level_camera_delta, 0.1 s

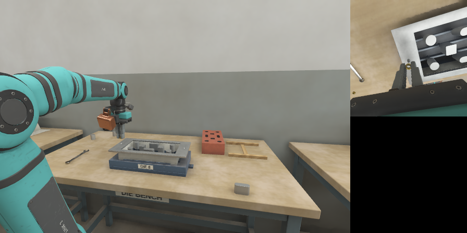R -274 274 811, 0 100 0, 97 0 -25, 12. Camera 408, 0 21 98, 100 1 0

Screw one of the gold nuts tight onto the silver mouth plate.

R500506500500500500488
